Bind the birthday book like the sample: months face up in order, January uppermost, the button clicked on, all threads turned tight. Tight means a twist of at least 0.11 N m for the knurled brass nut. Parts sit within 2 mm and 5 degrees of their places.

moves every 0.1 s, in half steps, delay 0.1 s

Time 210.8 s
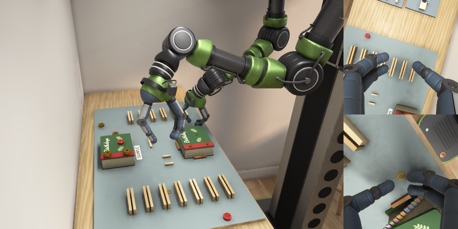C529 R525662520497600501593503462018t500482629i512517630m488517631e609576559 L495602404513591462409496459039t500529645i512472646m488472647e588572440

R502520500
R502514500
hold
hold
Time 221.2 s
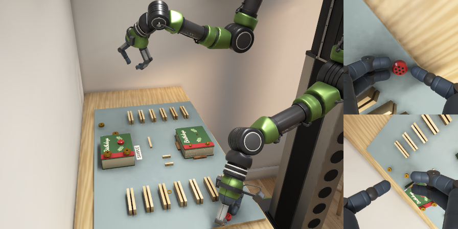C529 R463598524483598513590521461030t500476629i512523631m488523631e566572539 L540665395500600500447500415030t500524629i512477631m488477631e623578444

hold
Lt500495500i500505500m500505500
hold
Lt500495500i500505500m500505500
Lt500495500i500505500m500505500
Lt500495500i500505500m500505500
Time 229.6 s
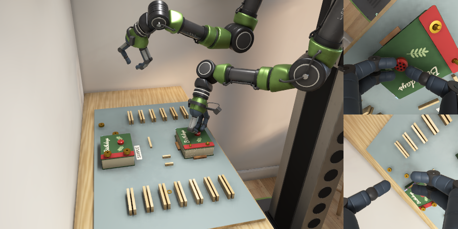C529 R463598524483598513590521461030t500476629i512523631m488523631e566572539 L527652489500600501448501415010t500514628i512486630m488486630e604576454

Lt500497502i500504501m500504501
Lt500496500i500505500m500505500
Lt500495500i500505500m500505500
Lt500495500i500505500m500505500
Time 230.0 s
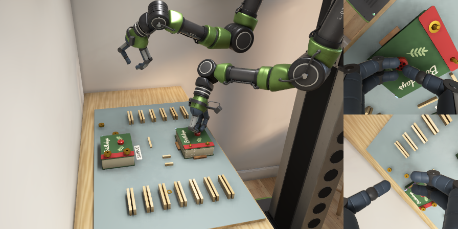C529 R463598524483598513590521461030t500476629i512523631m488523631e566572539 L527651489500600500448500415001t500510630i512492631m488491631e604576454

Lt500499500i500501500m500501500
Lt500494496i500505497m500505497
Lt500489492i500509495m500508495
Lt500487491i500510494m500510494
L502504498t500492494i500507496m500507496
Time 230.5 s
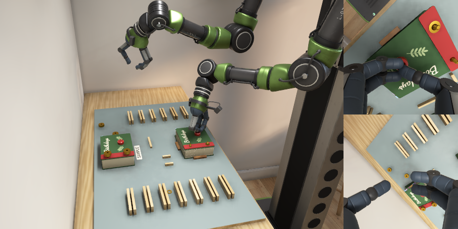C529 R463598524483598513590521461030t500476629i512523631m488523631e566572539 L527651489500600500448500415000t500503627i512497629m488496629e604576454

L502510498t500496499i500504499m500503499
L502514500t500501502i500501501m500500501
L502516500t500503502i500499501m500499502
L502518500t500500501i500501500m500501500
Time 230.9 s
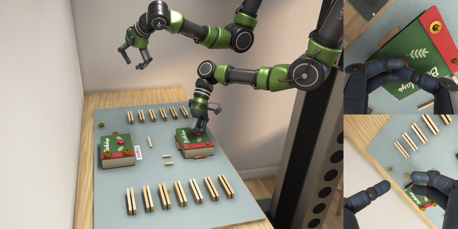C529 R463598524483598513590521461030t500476629i512523631m488523631e566572539 L526653489500600500448500415000t500503627i512497629m488496629e603575455

L502520498t500495497i500505497m500506497
Lt500490494i500508495m500509495
hold
L505516497i500507497m500507497
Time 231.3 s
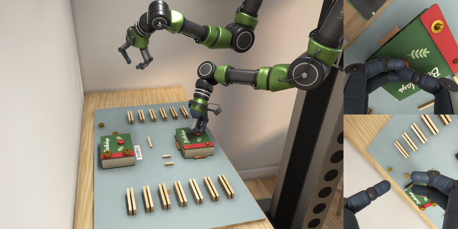C529 R464598524483598513590521461030t500476629i512523631m488523631e566572539 L526654489499600500448500415000t500501625i512498627m488498627e603575455

L505516497t500493496
hold
hold
hold
L501482496
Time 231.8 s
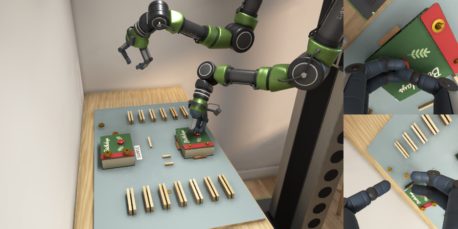C529 R464598524483598513590521461030t500476629i512523631m488523631e566572539 L526654489499600500448500415000t500501625i512498627m488498627e603575455

L500466488500496498500
R502498500 L490458460504484499500i500507497
L478464430508472499500t500494496i500506497m500505497
L469480406512464500500t500502500i500498500m500497500
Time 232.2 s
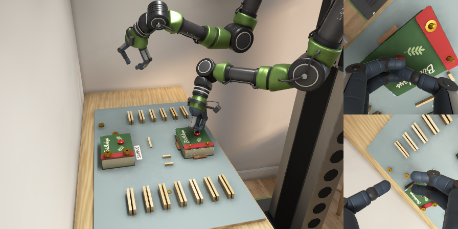C529 R463598524483598513590521461030t500476629i512523631m488523631e566573539 L525649485500600502453502412000t500502626i512498629m488498629e604576452

L463492397512460500500t500518503i500486502m500486502
L461502395514460500500t500528504i500474502m500474502
L459502395512460500500t500525503i500477502m500478502
L459504395512458500500t500517501i500483501m500483501
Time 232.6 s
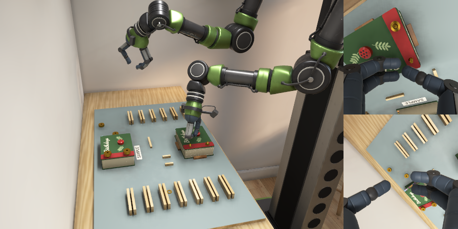C529 R463598524483598513590521461030t500476629i512523631m488523631e566572539 L517647468499599510475510404022t500521629i512482631m488482631e602576449

L459502397512458500500i500491500m500491500
L461502397512458500500t500503500
L463504397512460500500
L461502397512460500500
